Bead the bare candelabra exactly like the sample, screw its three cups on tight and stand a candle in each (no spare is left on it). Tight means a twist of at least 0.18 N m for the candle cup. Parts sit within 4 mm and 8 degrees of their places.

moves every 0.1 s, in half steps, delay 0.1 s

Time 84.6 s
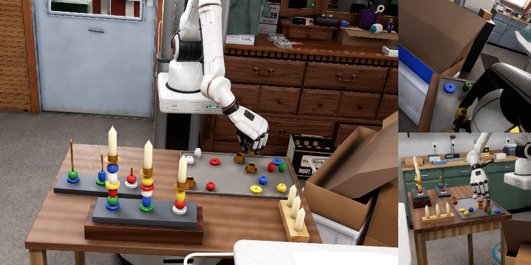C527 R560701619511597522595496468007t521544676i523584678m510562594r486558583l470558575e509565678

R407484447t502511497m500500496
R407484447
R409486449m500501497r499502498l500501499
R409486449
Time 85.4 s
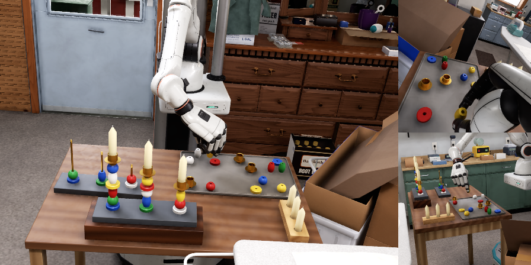C527 R523695597511597522595496468008t522545676i523584678m510563589r485560580l469560572e493571668

R409484449
R409484449
R411486450
R411486450
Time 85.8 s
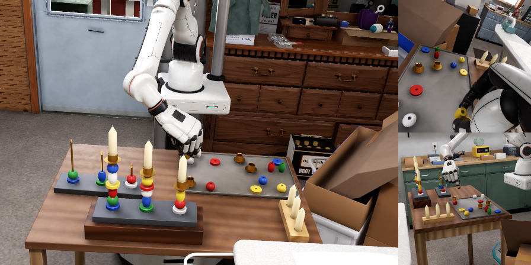C527 R504691585511597522595496468008t522545676i523584678m510563589r485560580l469560572e485578662

R411486450
R411484450
R413486450
R413486450
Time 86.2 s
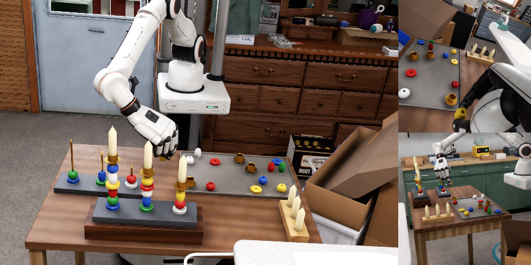C527 R484688574511597522595496468008t522545676i523584678m510563589r485560580l469560572e476589655

R413486450
R421486455
R441490467500500502500
R464494480
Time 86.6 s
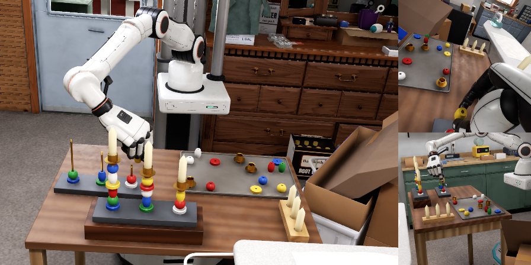C527 R467685564511597522595496469008t522545676i523584678m510563589r485560580l469560572e468605648

R485498490
hold
R502498502
hold
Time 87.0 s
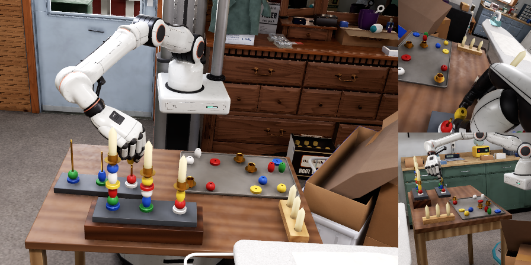C527 R465685563510597522595497469008t522545676i523584678m510563589r485560580l469560572e467608647

R503500506500500502500
R504504519
R503508525
R502510516
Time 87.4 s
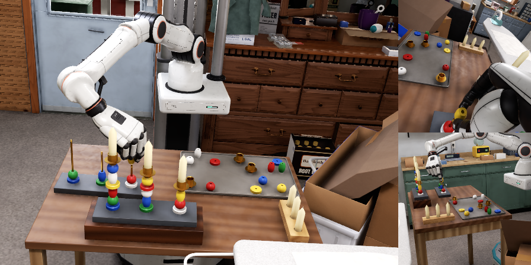C527 R465687566509597522595498469008t522545676i523584678m510563589r485560580l469560572e467604649

R502508504
R502508502
R500510502
R500510502
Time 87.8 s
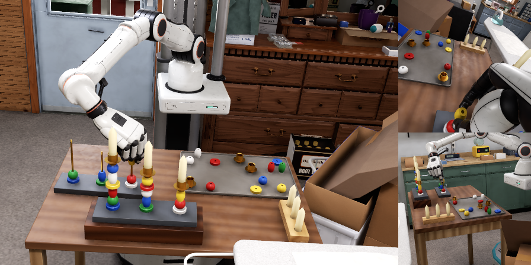C527 R465689566510597522595498469008t522545676i523584678m510563589r485560580l469560572e467604648

R500506502
R502502502
hold
hold
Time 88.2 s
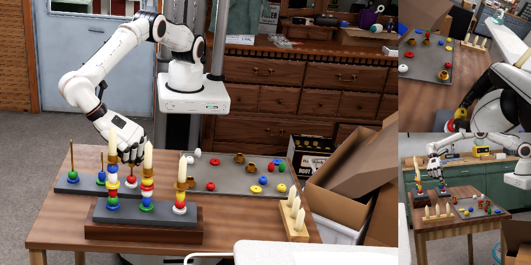C527 R465690566510597522595498469008t522545676i523584678m510563589r485560580l469560572e467605648

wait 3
R502496502
R504496502
hold
hold
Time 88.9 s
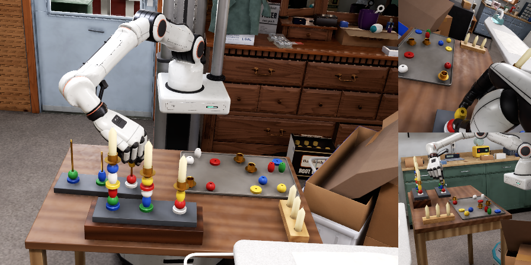C527 R465690566509597522595498469008t522544676i523584678m510563589r485560580l469560572e467604648

R502518502
R502538502t503511497i501490497m499501500r500501499
R502544502
R502536502
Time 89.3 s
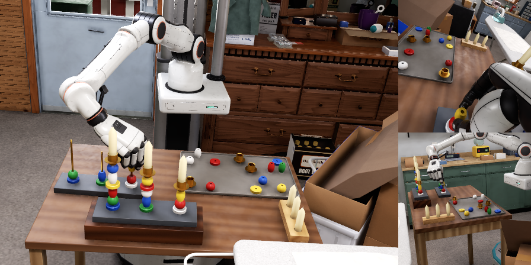C527 R465696566509597522595498469008t522544676i522584678m509564589r486561580l469560572e467607647

R502520504
hold
hold
Rt501509498i501492498
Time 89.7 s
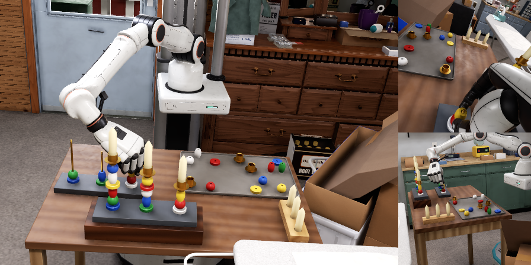C527 R465699566510597522595498469008t523544676i522584678m509564589r486561579l469560572e466608647

R502496502t500503499i500497499
R502494502t500499500i500501500
R502490502t500499500i500501500
R502472502t501498500i500502500
R504452504t501498500i500503500
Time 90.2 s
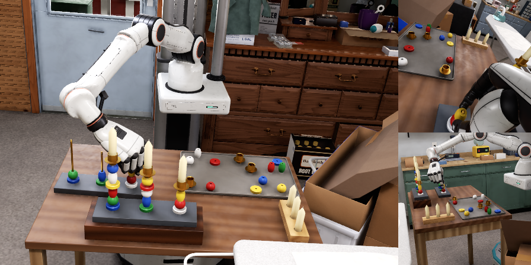C527 R465698566510597522595498469011t522542676i522585678m509564589r486561579l469560572e467607647

R512432517500506500500t500495500i499507500m500499502r500499502l500499502
R526430533504512498500t499492500i499511500m500501505r500496505l500500504
R539458549506518497500t499495500m500499507r500497509l500498505
R550498560506524497500t499498500m500498511r500499506l501497508
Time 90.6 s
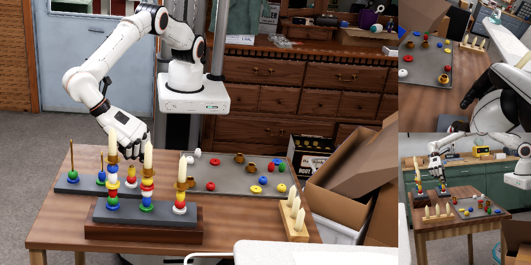C527 R471684573512596523592498460024t522535677i522595678m509564593r486557585l468559576e470592655

R555520567507526495500m500498509r500500504
R558526573507528495500t500501500m500501505r500500503l501500504
R560532577509530495500m500500503r500500503l501500502
R562532577507530495500m500500503r500500503l501500502
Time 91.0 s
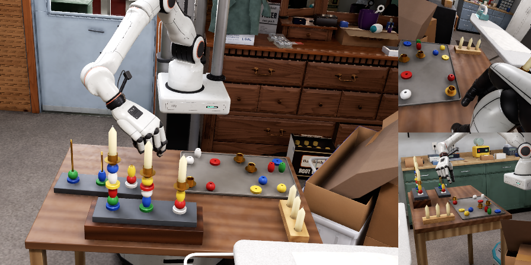C527 R482690586520595525583498444023t521535677i522597678m509563601r486557589l469557582e476577666

R563532580507530493500r500500503
R563532580505528493500m500500503r500500503l500499502
R563534580505528493500
R562532577505530493500r500500501
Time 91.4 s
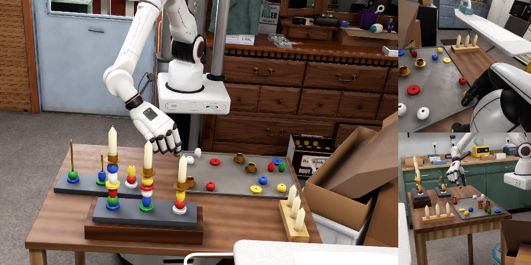C527 R497698603530592524567497426022t521536676i522597678m509562605r486557593l469556584e481568676

R555528569505526493500
R540522553505518494500l501500500
R524512533502512498500
R510504515
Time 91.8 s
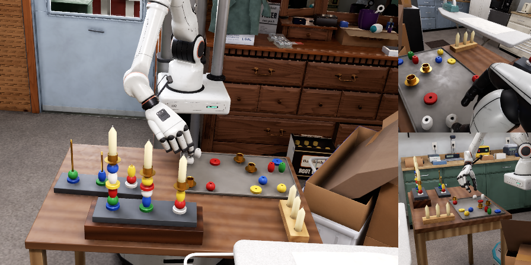C527 R508704616538590521553497415022t522536676i522597678m509562606r486557594l470555585e484564681

hold
hold
hold
hold
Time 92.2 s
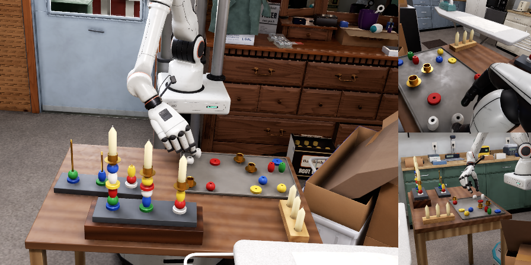C527 R508704617538590521552497415022t522536676i522597678m509562606r486557594l470555585e484564682

R500500500
hold
R500498500
R500498500
hold
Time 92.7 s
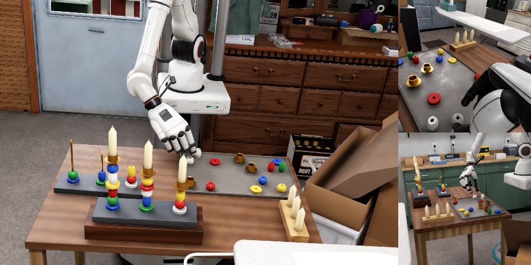C527 R508704616538590521552497415022t522536676i522597678m509562606r486557594l470555585e484564681

R502502502
R508520501
R512540501500500498500
R510548501
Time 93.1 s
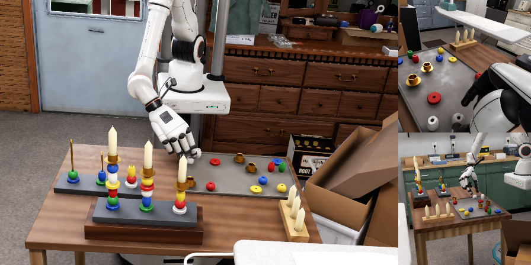C527 R510710616539590521552497415022t522536676i522597678m509562606r486557594l470555585e483567677

R506542501
R502522502
R500504502
hold
